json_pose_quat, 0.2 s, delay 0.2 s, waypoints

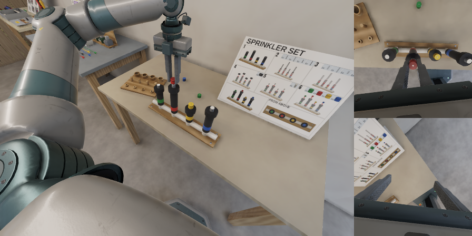R 603 -347 418, 0 0 -100, -83 -55 0, 128. L 547 284 244, 0 0 -100, 0 -100 0, 24. Base. Camera 123 37 572, 56 31 -77, 48 -88 0
{"right": {"position": [0.603, -0.347, 0.418], "rotation": [0.000, -0.881, 0.472, -0.001], "gripper": 0.128}, "left": {"position": [0.547, 0.284, 0.244], "rotation": [0.002, 1.000, 0.002, 0.001], "gripper": 0.024}, "base": [0.000, 0.000, 0.000]}

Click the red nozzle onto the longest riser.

{"right": {"rotation": [0.000, -0.883, 0.469, 0.002]}, "left": {"position": [0.547, 0.284, 0.234], "rotation": [0.002, 1.000, 0.003, 0.001], "gripper": 0.014}, "base": [-0.001, -0.001, 0.000]}
